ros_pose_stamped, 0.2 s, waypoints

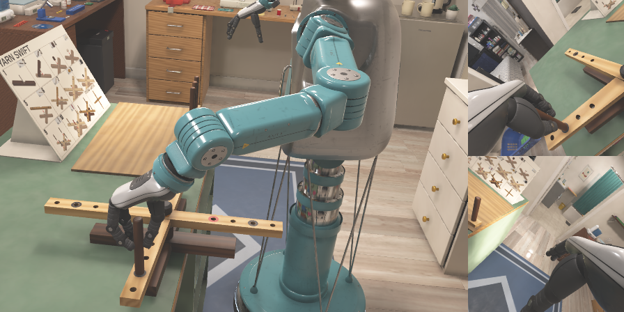R 349 -419 1016, 0 0 -100, 100 0 0, 96, tips 15 -12 123, 21 106 124, 4 106 125. L 313 747 946, -4 1 -100, -99 -13 3, 8, tips 15 -34 125, 23 -55 126, 6 -59 126. Base. Camera 75 1348 1436, 14 -88 -46, -98 -19 8
right_pose: {position: {x: 0.3486, y: -0.4187, z: 1.0161}, orientation: {x: -0.706, y: -0.708, z: 0.002, w: 0.000}}
right_gripper: {position: 0.0960}
right_thumb: {thumb_x: 0.0151, thumb_y: -0.0120, thumb_z: 0.1231}
right_index: {index_x: 0.0212, index_y: 0.1057, index_z: 0.1242}
right_middle: {middle_x: 0.0041, middle_y: 0.1063, middle_z: 0.1253}
left_pose: {position: {x: 0.3131, y: 0.7468, z: 0.9460}, orientation: {x: 0.752, y: -0.659, z: -0.015, w: 0.010}}
left_gripper: {position: 0.0082}
left_thumb: {thumb_x: 0.0146, thumb_y: -0.0340, thumb_z: 0.1248}
left_index: {index_x: 0.0234, index_y: -0.0555, index_z: 0.1257}
left_middle: {middle_x: 0.0064, middle_y: -0.0590, middle_z: 0.1259}
base: {forward: 0.0000, left: 0.0000, turn_left: 0.000}

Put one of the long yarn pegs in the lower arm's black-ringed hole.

right_pose: {position: {x: 0.3486, y: -0.4188, z: 1.0161}, orientation: {x: -0.706, y: -0.708, z: 0.001, w: 0.001}}
right_thumb: {thumb_x: 0.0150, thumb_y: -0.0120, thumb_z: 0.1231}
right_index: {index_x: 0.0212, index_y: 0.1056, index_z: 0.1243}
left_pose: {position: {x: 0.3130, y: 0.7467, z: 0.9460}, orientation: {x: 0.752, y: -0.659, z: -0.015, w: 0.010}}
left_gripper: {position: 0.0000}
left_thumb: {thumb_x: 0.0145, thumb_y: -0.0386, thumb_z: 0.1235}
left_index: {index_x: 0.0230, index_y: -0.0532, index_z: 0.1250}
left_middle: {middle_x: 0.0064, middle_y: -0.0559, middle_z: 0.1246}
base: {forward: 0.0000, left: -0.0001, turn_left: 0.000}
